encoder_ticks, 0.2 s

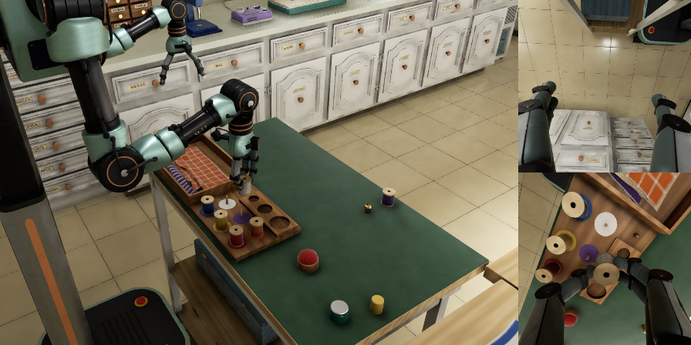R joints -5 9 112 9 -107 -31, 387 -274 113, 0 0 -100, 82 57 0, 24, tips 0 -20 146, 12 19 147, -12 22 147. L joints 18 17 91 17 -109 0, 505 338 162, 0 0 -100, -100 0 0, 126, tips 0 75 145, 12 -74 147, -12 -74 146. Torso joints 872. Base. Camera -117 -1169 827, 44 71 -56, 84 -54 -2
1995,2151,3324,2155,831,1693,24,0,-20,146,12,19,147,-12,22,147,2258,2239,3085,2237,804,2052,126,0,75,145,12,-74,147,-12,-74,146,872,0,0,2048

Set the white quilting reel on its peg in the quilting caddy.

1972,2093,3344,2094,831,1672,9,0,-8,142,12,11,144,-12,12,144,2258,2239,3085,2237,804,2052,126,0,75,145,12,-74,147,-12,-74,146,872,0,0,2048
